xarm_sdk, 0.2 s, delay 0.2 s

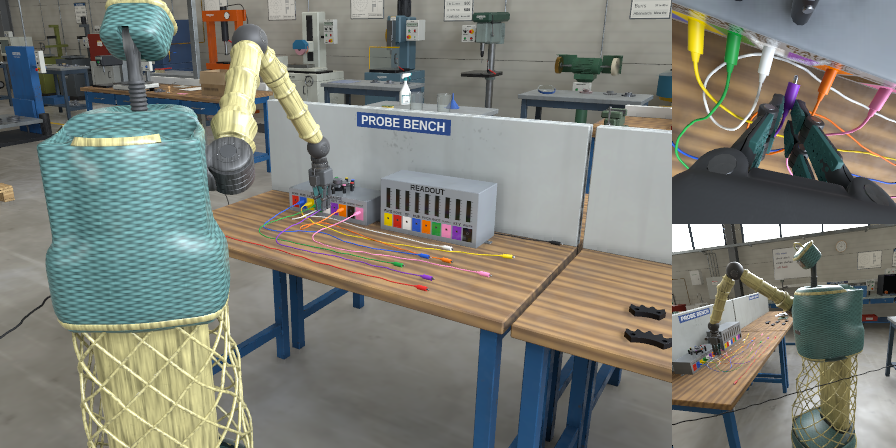R 670 -525 80, 5 -5 -100, -66 -75 1, 13. Base. Camera -1618 -339 774, 94 -10 -32, -11 -99 -2
arm.set_servo_cartesian([670.3, -525.1, 80.1, 179.6, -4.3, -41.5])
arm.set_gripper_position(96)
base.move(0.0, 0.0, 0.0)

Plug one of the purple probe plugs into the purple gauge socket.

arm.set_servo_cartesian([669.9, -526.2, 64.0, 179.8, -4.7, -42.0])
arm.set_gripper_position(0)
base.move(0.1, 0.0, 0.0)
